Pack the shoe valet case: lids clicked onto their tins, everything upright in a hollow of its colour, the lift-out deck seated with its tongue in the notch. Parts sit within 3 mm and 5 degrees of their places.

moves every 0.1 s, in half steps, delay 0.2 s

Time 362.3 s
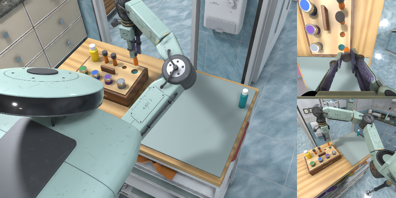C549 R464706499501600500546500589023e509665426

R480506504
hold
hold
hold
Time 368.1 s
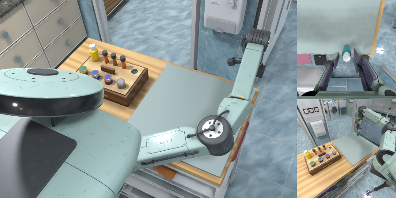C549 R578724450500600500547500589041e536683372

R500518500
R500508500
hold
R500500500
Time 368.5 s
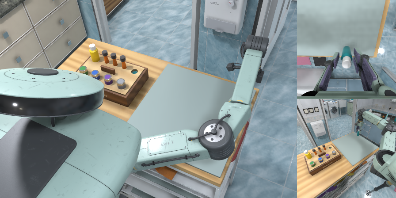C549 R578728450500600500547500589041e536685371

hold
R500500500500500500460
hold
hold
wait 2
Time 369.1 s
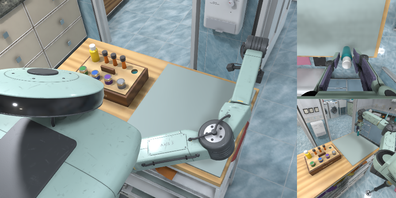C549 R578728449500600500547500589031e536685371

hold
hold
hold
R490488503
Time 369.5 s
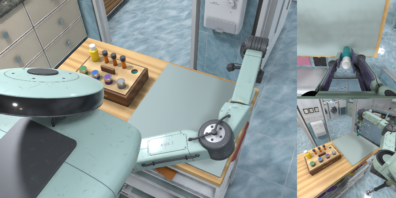C549 R578728449500600500547500589027e536685371

R477474509
R448462522
R419460533
R398464542
R392470542
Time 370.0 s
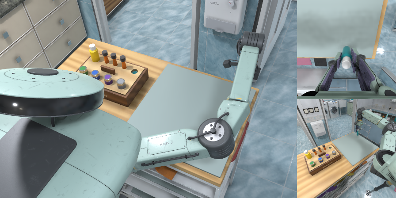C549 R570722453500600500547500588027e535681372

R386474545
R384476545
R384480545
R383482547
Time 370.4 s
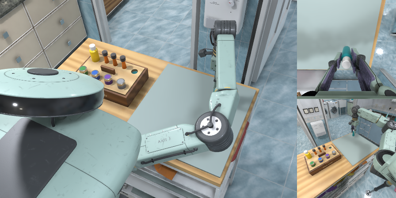C549 R547716462501600500547500589027e534677376

R383482547
R386484545
R384484545
R383484547
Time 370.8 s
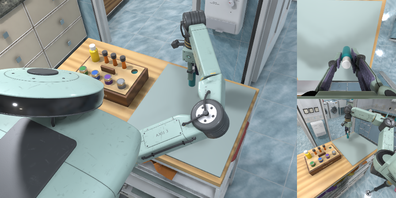C549 R522712472501600500547500589027e531672386

R387484547
R384486545
R386488545e468488574
R384488545e467506586
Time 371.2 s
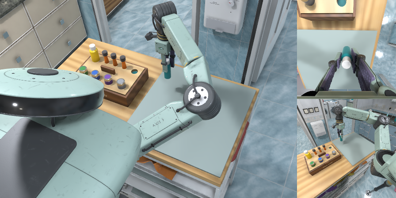C549 R498709482501600500547500589027e525667400

R396492542
R411498536
R438502525
R463506514
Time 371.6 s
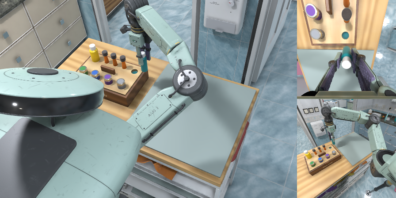C549 R475707491501600500547500589027e517667416

R485506506
hold
R500500500
hold
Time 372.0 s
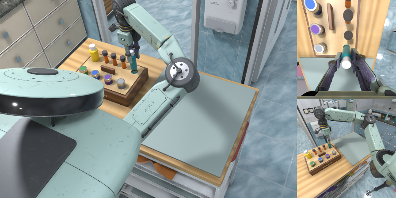C549 R467708494500600500547500589027e515667419

R500502500
R500514500
R502526500
R502528500
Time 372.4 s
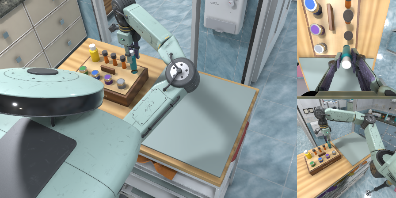C549 R467709494500600500546500589027e515667420

R500524500
R500518500
R500514500
R500510500
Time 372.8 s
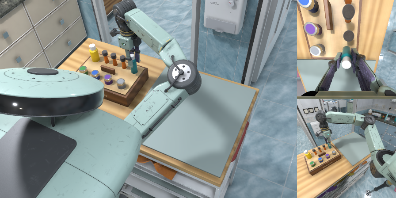C549 R468714494500600500547500589027e517669420

R500506500
hold
hold
hold
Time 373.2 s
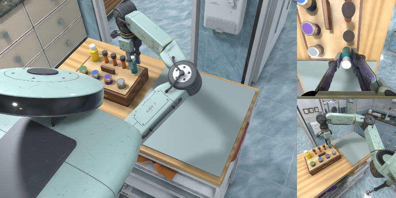C549 R468716494500600500547500588027e517670420

R500500500500498500524
hold
R500500500500500500500
hold
hold
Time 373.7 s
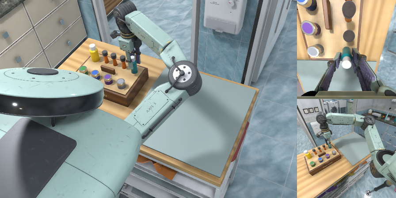C549 R468716494500600500546500589038e517670420

hold
hold
hold
R500488500
R500470498
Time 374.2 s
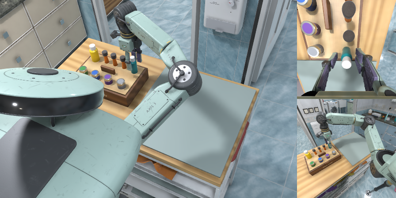C549 R468716494500600500546500589051e517670420

R498444496
R497426488
R494428460
R492440430
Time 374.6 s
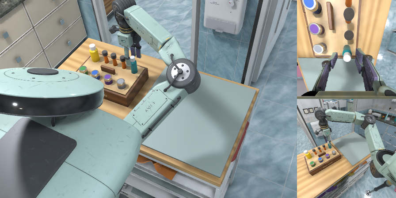C549 R467705492500600500546500589051e515666419

R487456405
R484472397e533510452
R485486401e534522460
R489496419
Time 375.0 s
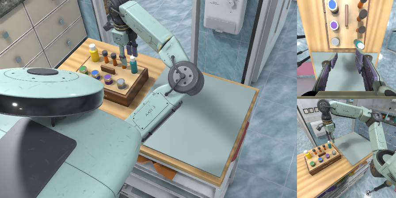C549 R464695474500600501546499589051e519662408

R492506443
R495512470
R499510488
hold
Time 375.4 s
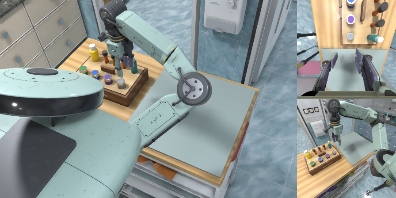C549 R463696462500600501546499589051e523664401

hold
hold
hold
hold
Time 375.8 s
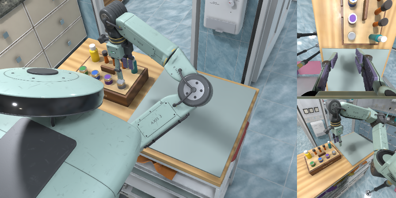C549 R463696461500600500546500589051e523664401

hold
hold
hold
hold
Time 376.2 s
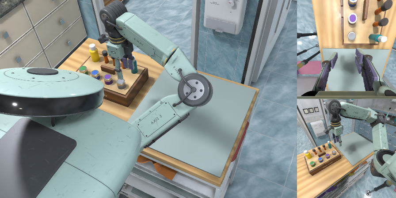C549 R463696461500600500546500589051e523664401

hold
hold
hold
hold
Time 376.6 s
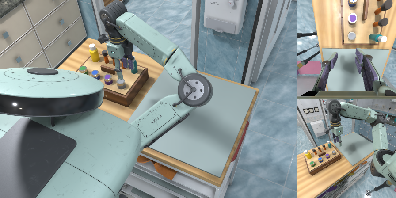C549 R463696461500600500546500589051e523664401

done
